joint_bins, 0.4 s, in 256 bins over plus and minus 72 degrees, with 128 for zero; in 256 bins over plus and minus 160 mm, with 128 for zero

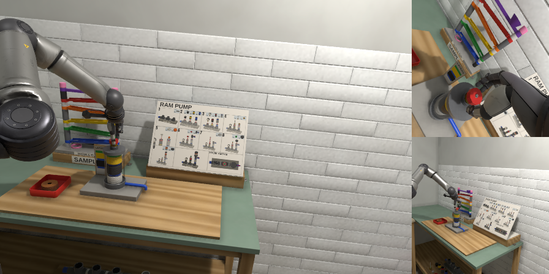R joints 129 -13 -49 115 -69 46 82, 472 -356 225, 0 0 -100, 97 -23 0, 41, tips 10 12 104, 21 66 105, 4 64 105, -8 35 48. Torso joints 801. Base. Camera -521 -266 611, 85 -40 -34, -40 -91 9

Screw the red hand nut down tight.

130 129 129 128 126 127 129 135 128 129 128 128 128 128 128 129 128 128 127 131 128 128 128 128
